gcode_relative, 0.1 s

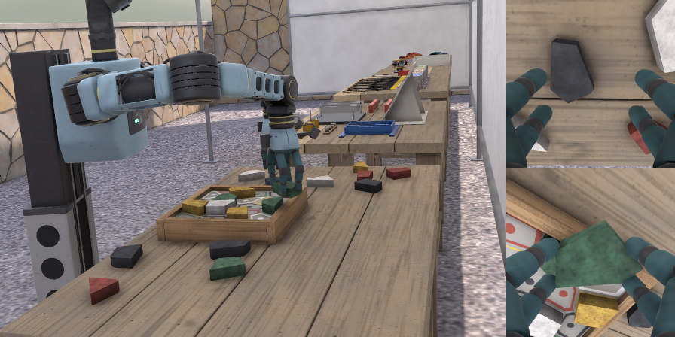R 476 -103 113, 0 -1 -100, 29 -96 1, 53, tips 19 -33 131, 19 36 131, -19 37 131, -19 -39 131. L 450 307 83, -1 0 -100, -26 -97 0, 72, tips 19 45 131, 19 -44 131, -19 -44 131, -19 44 131. Base. Camera 476 -1552 464, -5 98 -21, 100 4 -7

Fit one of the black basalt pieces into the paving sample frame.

T1 G91 G1 X-8.8 Y21.5 Z-0.7 A-0.1 B0.0 C3.7 S38.5
T2 G91 G1 X1.2 Y2.7 Z-10.2 A0.0 B0.0 C0.7 S72.4
